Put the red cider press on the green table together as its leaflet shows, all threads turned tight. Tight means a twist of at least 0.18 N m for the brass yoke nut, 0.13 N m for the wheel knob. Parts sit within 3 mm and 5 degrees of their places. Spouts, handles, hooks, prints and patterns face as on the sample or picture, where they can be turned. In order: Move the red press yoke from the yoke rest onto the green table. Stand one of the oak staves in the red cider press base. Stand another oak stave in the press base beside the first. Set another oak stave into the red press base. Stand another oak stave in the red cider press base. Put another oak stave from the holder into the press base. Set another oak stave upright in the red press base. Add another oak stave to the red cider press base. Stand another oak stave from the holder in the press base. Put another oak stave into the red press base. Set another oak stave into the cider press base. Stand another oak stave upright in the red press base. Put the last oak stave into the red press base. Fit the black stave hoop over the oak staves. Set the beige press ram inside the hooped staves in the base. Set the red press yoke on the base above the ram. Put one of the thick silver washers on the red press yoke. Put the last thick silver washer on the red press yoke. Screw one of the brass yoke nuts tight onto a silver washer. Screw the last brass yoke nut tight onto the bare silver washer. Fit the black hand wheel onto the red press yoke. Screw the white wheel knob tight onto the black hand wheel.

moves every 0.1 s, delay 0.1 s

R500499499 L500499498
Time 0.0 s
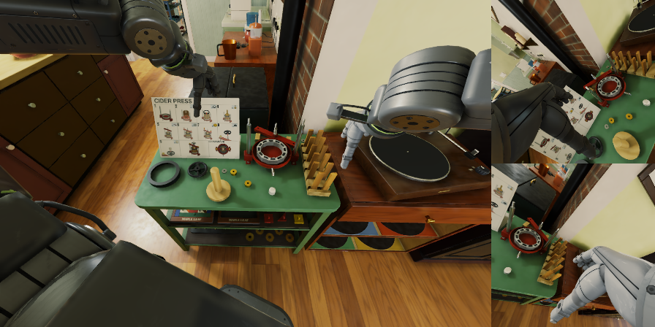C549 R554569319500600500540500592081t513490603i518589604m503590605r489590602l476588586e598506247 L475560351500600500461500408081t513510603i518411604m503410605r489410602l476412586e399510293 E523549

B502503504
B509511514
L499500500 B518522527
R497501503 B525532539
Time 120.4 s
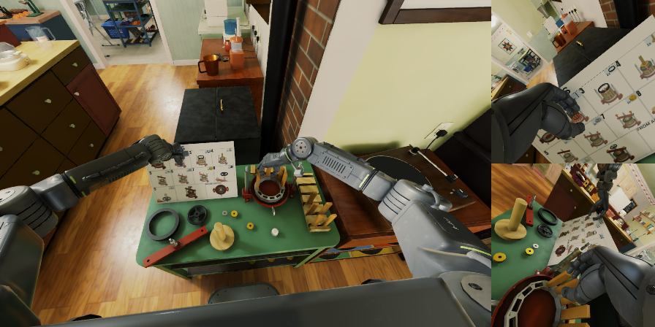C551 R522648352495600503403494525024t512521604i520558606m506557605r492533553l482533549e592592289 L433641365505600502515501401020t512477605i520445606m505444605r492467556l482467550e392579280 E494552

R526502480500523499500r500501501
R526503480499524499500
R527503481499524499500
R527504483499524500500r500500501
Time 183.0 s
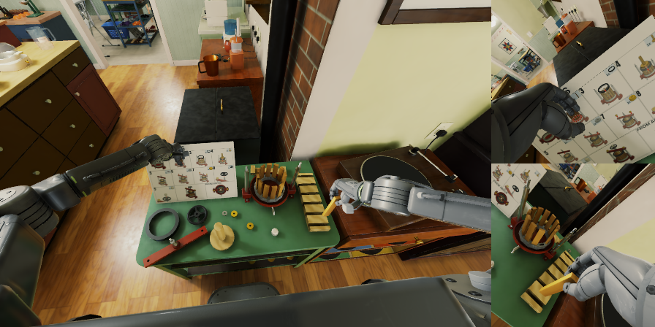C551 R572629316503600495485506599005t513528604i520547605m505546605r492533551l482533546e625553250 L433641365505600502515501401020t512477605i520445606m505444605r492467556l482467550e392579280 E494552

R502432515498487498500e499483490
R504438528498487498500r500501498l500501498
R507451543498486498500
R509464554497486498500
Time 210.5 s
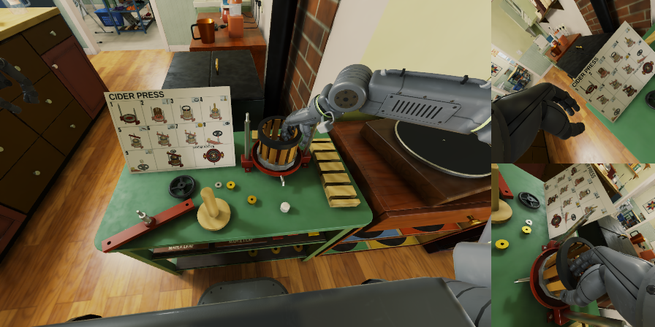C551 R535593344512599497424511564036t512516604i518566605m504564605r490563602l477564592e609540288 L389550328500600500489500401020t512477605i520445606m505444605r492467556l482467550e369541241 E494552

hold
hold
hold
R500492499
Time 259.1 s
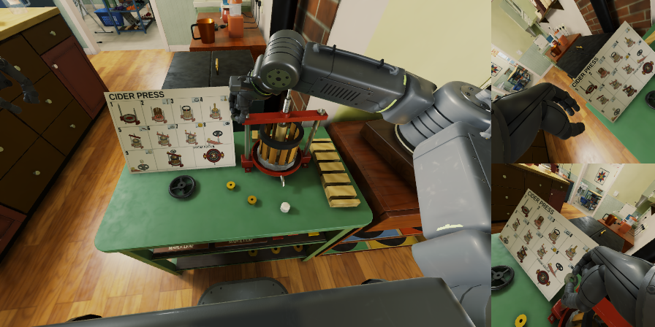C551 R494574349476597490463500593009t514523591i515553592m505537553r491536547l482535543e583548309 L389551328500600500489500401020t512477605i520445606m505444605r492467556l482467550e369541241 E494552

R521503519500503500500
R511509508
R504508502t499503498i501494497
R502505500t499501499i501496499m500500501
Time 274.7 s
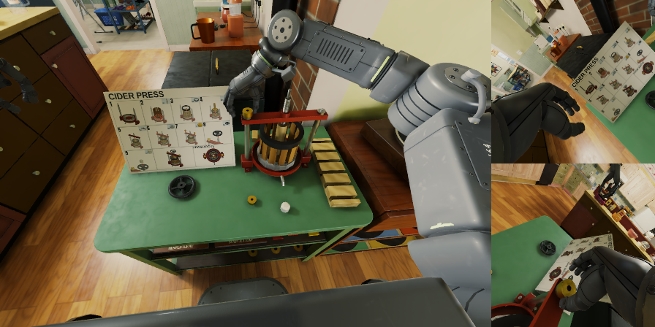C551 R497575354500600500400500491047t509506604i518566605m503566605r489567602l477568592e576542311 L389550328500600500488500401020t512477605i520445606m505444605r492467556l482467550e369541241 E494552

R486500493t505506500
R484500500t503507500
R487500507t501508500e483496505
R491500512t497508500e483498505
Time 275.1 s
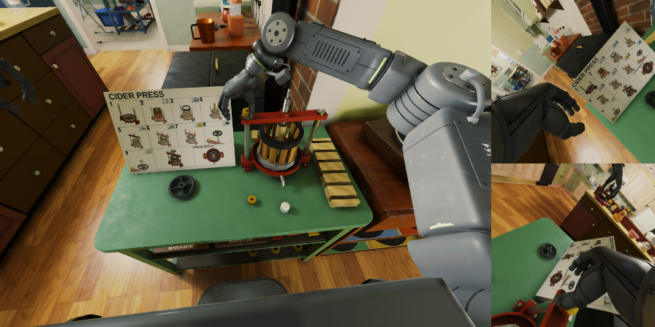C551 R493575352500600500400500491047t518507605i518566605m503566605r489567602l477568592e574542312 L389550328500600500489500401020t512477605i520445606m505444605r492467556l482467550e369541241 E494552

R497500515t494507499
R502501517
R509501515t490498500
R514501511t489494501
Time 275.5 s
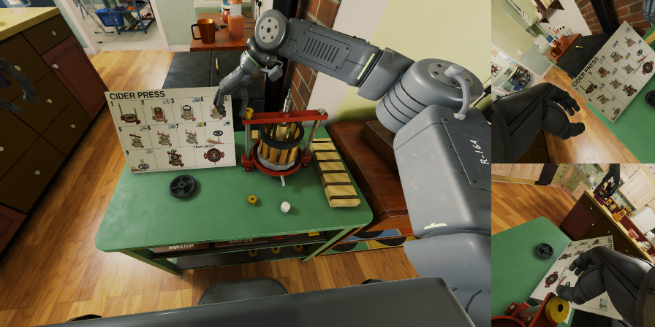C551 R491575356500600500400500492033t520521603i518566605m503566605r489567602l477568592e570541313 L389550328500600500489500401020t512477605i520445606m505444605r492467556l482467550e370541242 E494552

R517501505t490490501
R518501499t494487501
R516500493t499486501
R512500488t502488501
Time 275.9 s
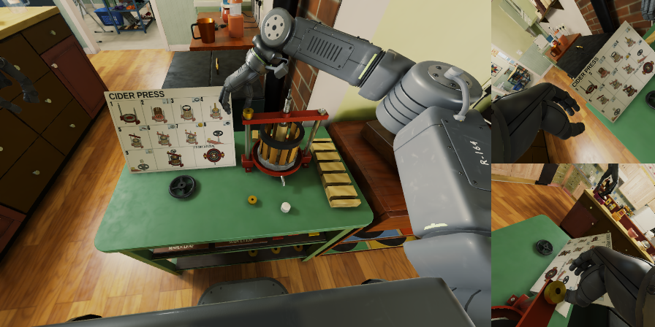C551 R495575358500600500400500491035t506518603i518566605m503566605r489567602l477568592e571542312 L389550328500600500489500401020t512477605i520445606m505444605r492467556l482467550e370541241 E494552

R507499485t505492501
R502499483t506496501
R496499482t507500500
R492500482t506503500
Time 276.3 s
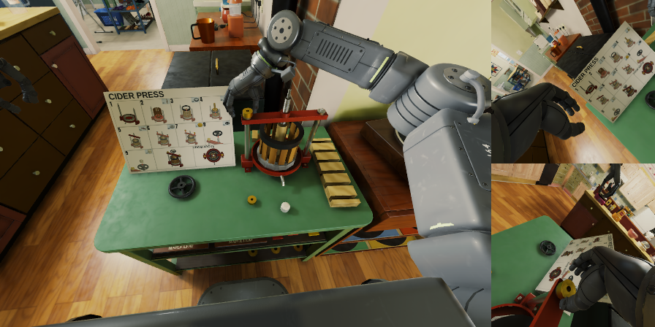C551 R497575354500600500400500491048t508505604i518566605m503566605r489567602l477568592e576542311 L389550328500600500489500401020t512477605i520445606m505444605r492467556l482467550e369541241 E494552

R492500487t506505500
Rt504507500e499497500
R499499497t501506500
Rt499504500
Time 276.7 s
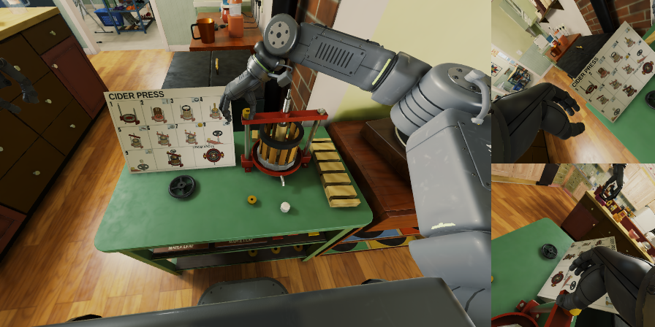C551 R494576350500600500400500491046t514508604i518566605m503566605r489567602l477568592e576542311 L389550328500600500489500401020t512477605i520445606m505444605r492467556l482467550e369541241 E494552

Rt498502500
hold
R498500501t499500500
R493500506
R489500510
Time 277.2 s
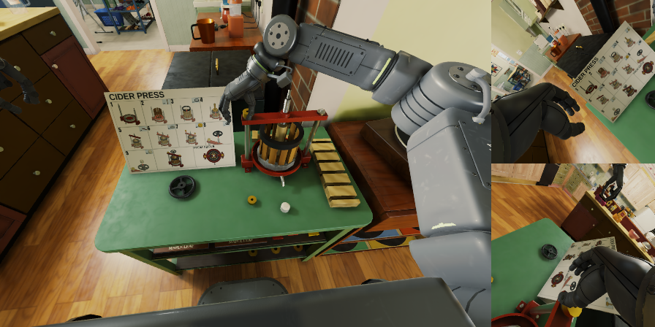C551 R494576350500600500400500491041t513512604i518566605m503566605r489567602l477568592e576541311 L389551328500600500489500401020t512477605i520445606m505444605r492467556l482467550e369542241 E494552

R490499514
R490500515t496501500
R489500515t492500500
R493500516t490497500
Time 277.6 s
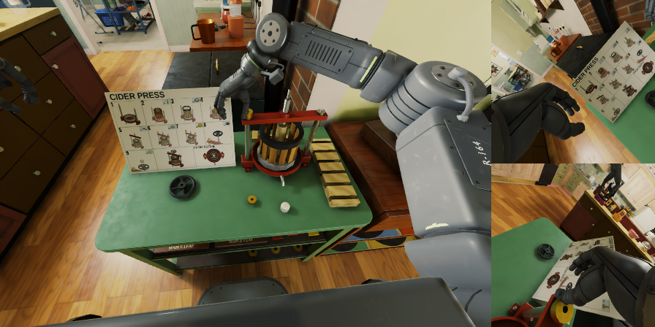C551 R490576354500600500400500492038t520515604i518566605m503566605r489567602l477568592e571542313 L389551328500600500489500401020t512477605i520445606m505444605r492467556l482467550e369542241 E494552

R502500518t491496500
R513499517t496497500
R522499512t501499500
R527499504t503500500e515499496
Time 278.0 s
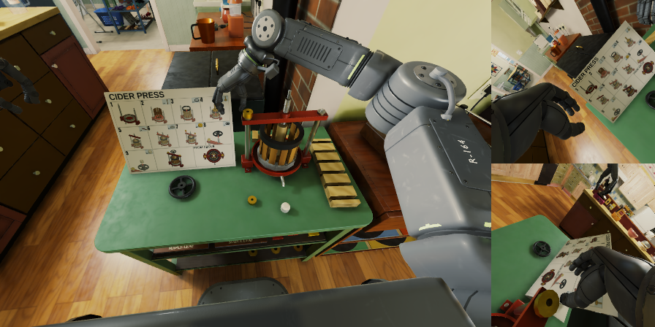C551 R490576359500600500400500491041t509512604i518566605m503566605r489567602l477568592e566542314 L389551328500600500489500401020t512477605i520445606m505444605r492467556l482467550e369541241 E494552

R528500495t503500500
R521499487
R509499482t501500500
R499499480
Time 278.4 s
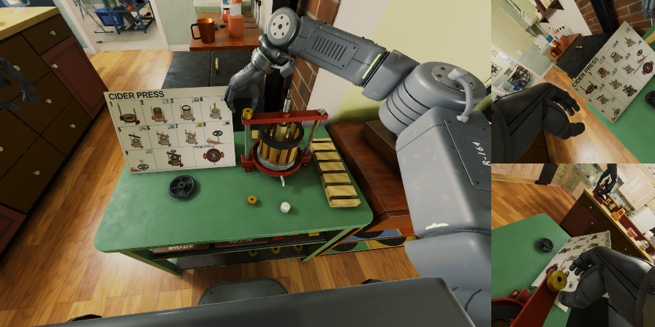C551 R497576360500600500400500491041t512512604i518566605m503566605r489567602l477568592e573542312 L389550328500600500489500401020t512477605i520445606m505444605r492467556l482467550e369541241 E494552

R495500481
R494500483
R491499484t502504500
R493499486t503506500
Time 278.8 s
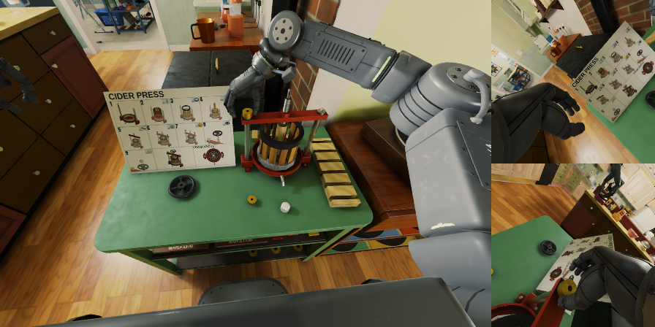C551 R497576354500600500400500492046t511507604i518566605m503566605r489567602l477568592e576542311 L389550328500600500489500401020t512477605i520445606m505444605r492467556l482467550e369541241 E494552

R501499488t502508500
R509500496t501509500
R515500509t500506500
R511499515t499500500
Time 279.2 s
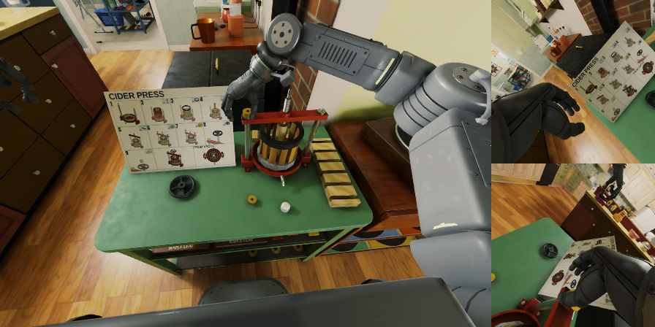C551 R497575350500600500400500491040t514513604i518566605m503566605r489567602l477568592e578542310 L389550328500600500489500401020t512477605i520445606m505444605r492467556l482467550e370541241 E494552

R502499515t499498500
R494500506t499497500
R494500497
R493500490t498500500e499496500
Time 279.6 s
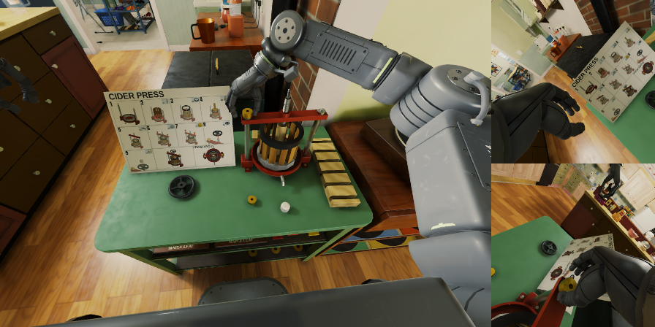C551 R498575355500600500400500491042t514511605i518566605m503566605r489567602l477568592e576542311 L389550328500600500489500401020t512477605i520445606m505444605r492467556l482467550e369541241 E494552

R491500487t498503500
R493500487t499505500
R501499488t499507500
R510499496t499509500
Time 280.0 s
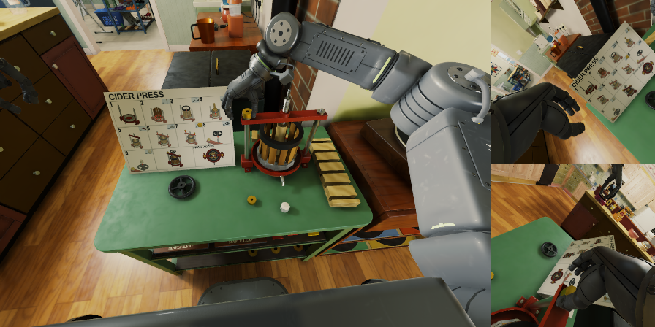C551 R495576351500600500400500492047t513507605i518566605m503566605r489567602l477568592e576541311 L389550328500600500489500401020t512477605i520445606m505444605r492467556l482467550e369541241 E494552

R515499508
R511500515t501501500
R502500515t501498500
R494500507
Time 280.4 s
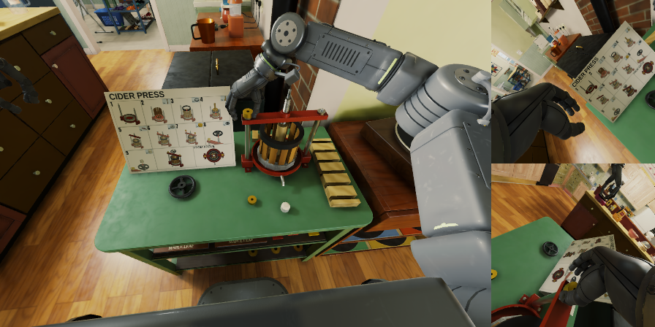C551 R499576353500600500400500491039t512515605i518566605m503566605r489567602l477568592e578542310 L389550328500600500489500401020t512477605i520445606m505444605r492467556l482467550e369541241 E494552

R494499496
R493499489
R491499487t498503500
R493500487t499505500
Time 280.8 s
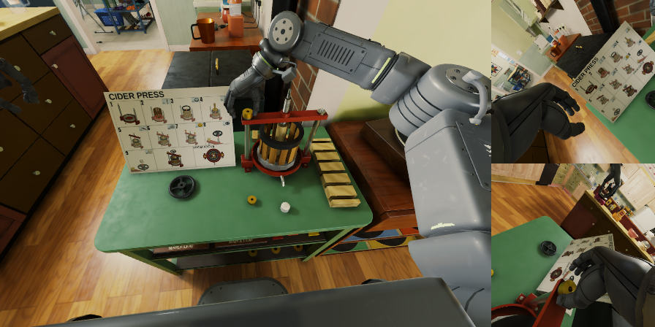C551 R497576353500600500400500491045t513508605i518566605m503566605r489567602l477568592e576542311 L389550328500600500489500401020t512477605i520445606m505444605r492467556l482467550e369541241 E494552

R501500488t499507499
R510500495t499508499e508498497
R517499506t500506499
R516499514t501501500
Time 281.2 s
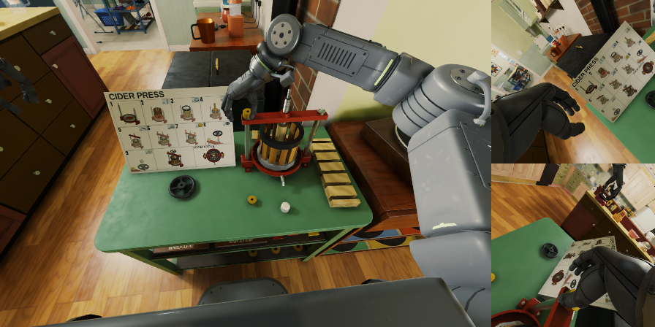C551 R497576350500600500400500491041t512513604i518566605m503566605r489567602l477568592e578542310 L389550328500600500489500401020t512477605i520445606m505444605r492467556l482467550e369541241 E494552

R511499516t501498501
R506499512t500504501i500494500m500494500r500495500l500496500
Rt500511500i500489500m500488500r500489500l500491500
R502499502t500512500i500488500m500487500r500488500l500490500
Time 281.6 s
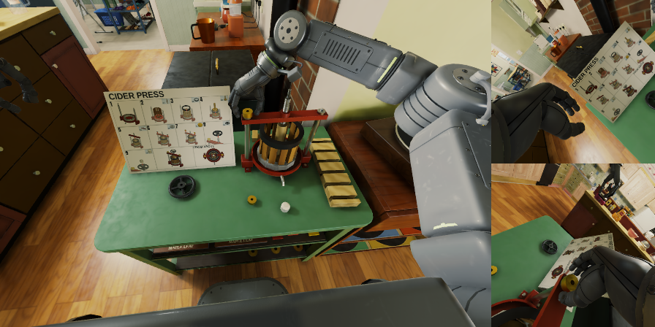C551 R500576355500600500400500491039t513514605i518565605m503565606r489566602l477567592e578542310 L389550328500600500489500401020t512477605i520445606m505444605r492467556l482467550e369541241 E494552

R502499500t500504499i500498499m500498499r500493500l500493500
R502499500500501500500t501511497i499496499m500500499r500496500l500495499
Rt502522492i499490496m501497497
Rt502526490i499486496m501494497
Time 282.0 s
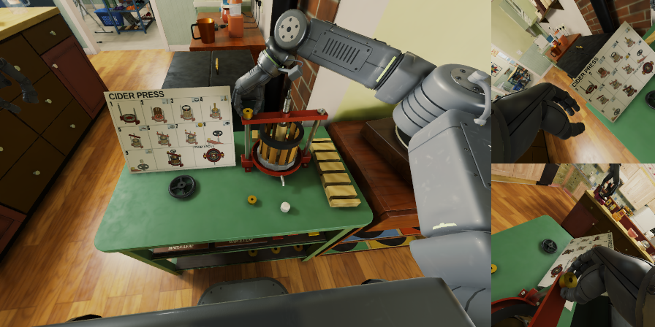C551 R501575356500600500400500491024t513521604i518558605m503557605r489555602l476557592e577542311 L389550328500600500489500401020t512477605i520445606m505444605r492467556l482467550e369541241 E494552

Rt502524491
R500498499500501500500t502524491i499484495m500492498r500498500l500499500
R500498499500507500500
R500498499501514500500
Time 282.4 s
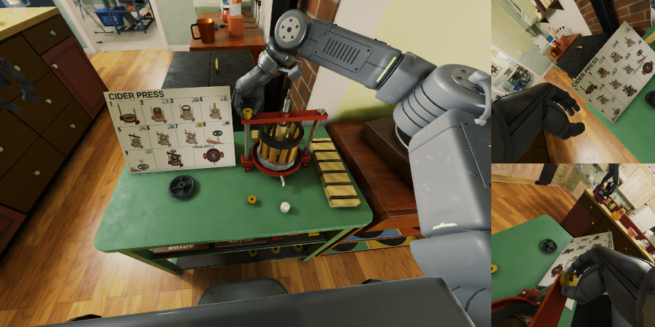C551 R501576356500600500400500492021t513524604i518558605m503557604r489554602l476555591e578542311 L389550328500600500489500401020t512477605i520445606m505444605r492467556l482467550e369541241 E494552

R500499499501520500500
R500499499501523501500
R500499500500524501500e511488493
R500499500500524501500
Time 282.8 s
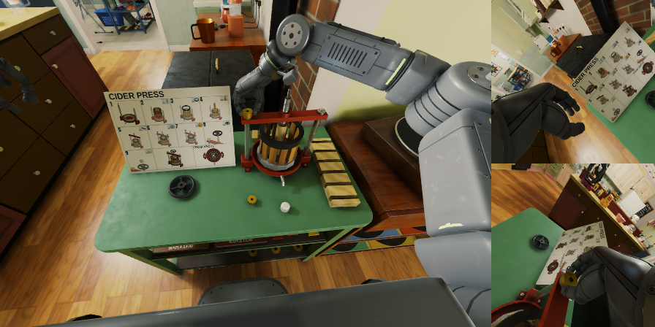C551 R501576356500600500401500515021t513523604i518557605m503556605r489552602l476554591e581540309 L389550328500600500489500401020t512477605i520445606m505444605r492467556l482467550e369541241 E494552

R501498500500524500500
R500498500500523500500
R500499500500523500500
R501499500500524500500
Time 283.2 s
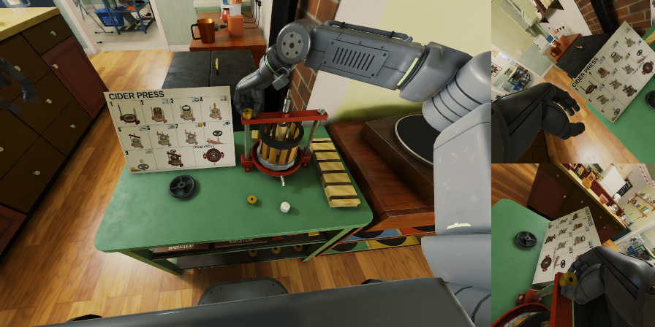C551 R501576356500600500408500540021t513523604i518557605m503556605r489552602l476554591e584536307 L389550328500600500489500401020t512477605i520445606m505444605r492467556l482467550e369541241 E494552

R501499500501524500500
R501499500501524500500
R501499500501524500500
R501498500500524500500t501525490e494484498
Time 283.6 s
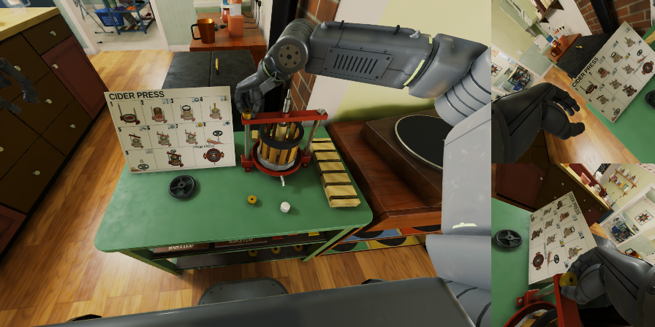C551 R501576356500600500423500563021t513523604i518557605m503556605r489552602l476554591e585532305 L389550328500600500489500401020t512477605i520445606m505444605r492467556l482467550e369541241 E494552

R501498500500524500500
R501499501500524500500
R501499501501524500500
R501499501501524500500
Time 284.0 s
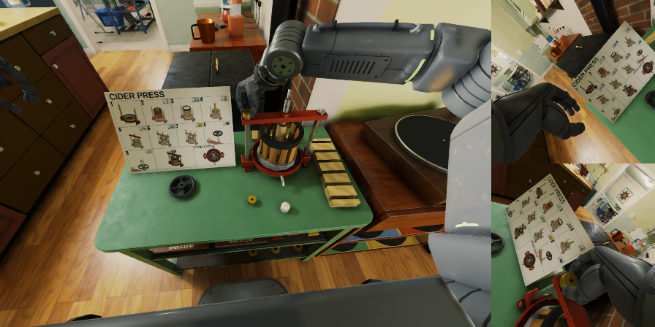C551 R501576356500600500442500582021t511523604i518557605m503556605r489552602l476554591e583528305 L389550328500600500489500401020t512477605i520445606m505444605r492467556l482467550e369541241 E494552

R502499501501524500500
R502498501500523500500e487489501
R502498501500517500500
Rt506526490i499487496
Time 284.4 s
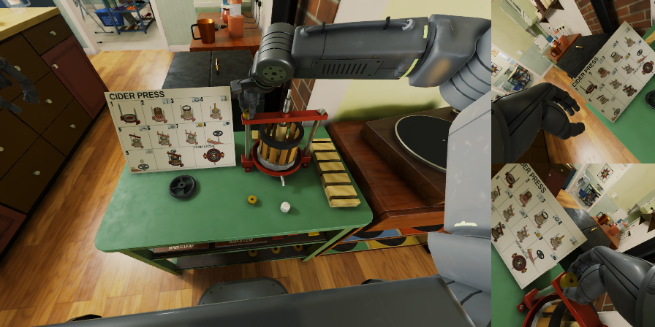C551 R501576356500600500465500594021t510523604i518556605m503556605r489552602l476554591e580524305 L389550328500600500489500401020t512477605i520445606m505444605r492467556l482467550e370541241 E494552

hold
hold
hold
Rt508526490
Rt504514496i499494498m500496498
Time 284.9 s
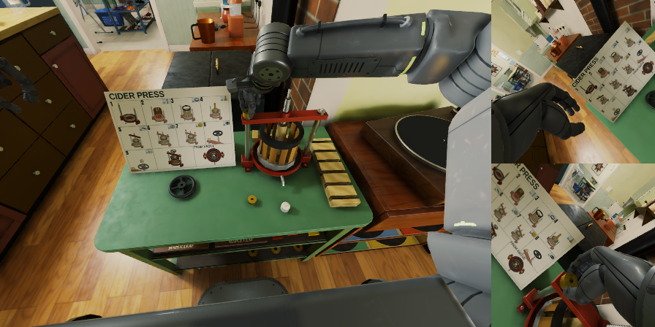C551 R501575356500600500470500595021t509523604i519556605m503556605r489552602l476554591e578523305 L389550328500600500489500401020t512477605i520445606m505444605r492467556l482467550e369541241 E494552

Rt499500500i500500501m500499500
Rt500499500i500501500m500501500r500501500l500501500
R502498500t500499500i500502500m500502500r500502500l500502500
Rt500499499i500502499m500503500r500503500l500503500
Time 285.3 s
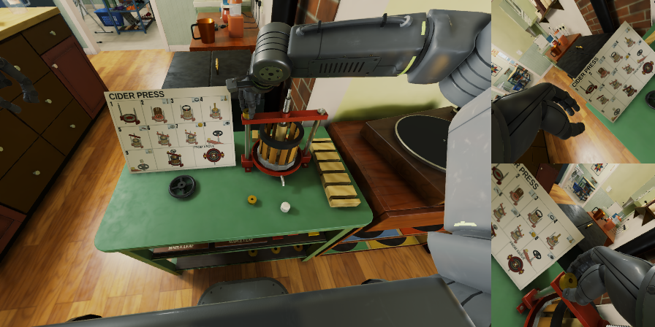C551 R501575356500600500470500595024t509520604i520557605m503557605r489552602l476555591e578523305 L389550328500600500489500401020t512477605i520445606m505444605r492467556l482467550e369541241 E494552

Ri500503500m500504500r500504500l500504500
Rt501493500i499507500m500506500r500510500l500510500
Rt502494500i499505500r500509500
Rt503496501i499503500r500507500
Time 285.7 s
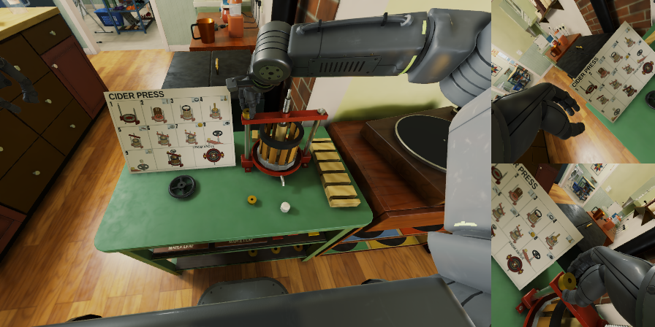C551 R501575356500600500470500595031t510518604i519561605m503561605r489558602l476560591e578523305 L389550328500600500489500401020t512477605i520445606m505444605r492467556l482467550e369541241 E494552

Ri499501500
R501499499500491500500
R501499499500474500500
R502499499500459500500t500501500
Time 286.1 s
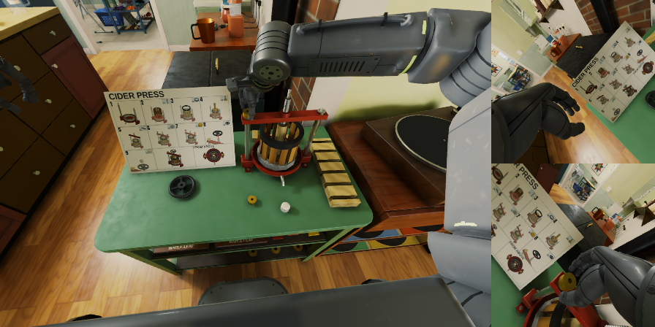C551 R501575356500600500468500595038t512513605i518564605m503564605r489564602l476566591e579523305 L389550328500600500489500401020t512477605i520445606m505444605r492467556l482467550e369541241 E494552

R502499499500450500500
R502499500500447501500e512525503
R501499500500446501500
R501499500501446501500
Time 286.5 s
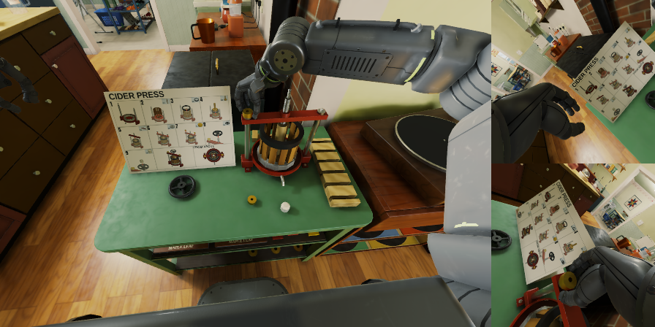C551 R501575356501600499426501568037t512514605i518564605m503564605r489565602l476566591e584530305 L389550328500600500489500401020t512477605i520445606m505444605r492467556l482467550e369541241 E494552

R501500499501446501500
R501500499500455502500
R501501498500471502500
R501501498500486501500
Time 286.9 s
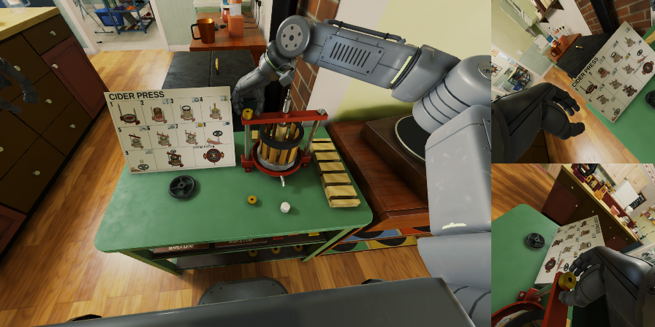C551 R501575356501600500401501515037t512514605i518564605m503564605r489565602l476566591e581539308 L389551328500600500489500401020t512477605i520445606m505444605r492467556l482467550e369541241 E494552

hold
hold
hold
Rt500506500i500495500m500495500r500495500l501493500
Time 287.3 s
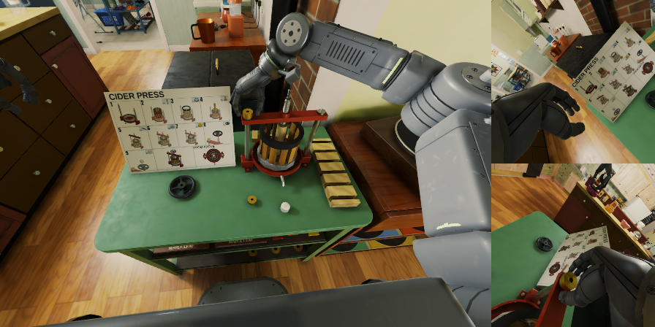C551 R501576355500600500400500503037t512514605i518564605m503564605r489565602l476566591e580541309 L389550328500600500489500401020t512477605i520445606m505444605r492467556l482467550e369541241 E494552

Rt500512500i500490500m500489500r500489500
Rt500509500m500492500r500492500l500495500
Rt501508498i500497499m500498499r500495500l500495500
Rt502517495i499493498m501499499r500498500
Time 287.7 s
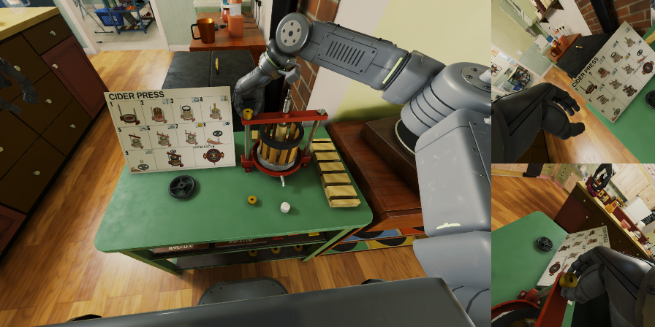C551 R501576355500600500400500503023t512521605i518558605m503556605r489556602l477560591e580541309 L389551328500600500489500401020t512477605i520445606m505444605r492467556l482467550e369541241 E494552

Rt503526490i499488496m501495498
Rt503526490i499487496
Rt503525490i499484496m500492498r500498500l500498500
hold
Rt504525490i499484495l500498500
hold
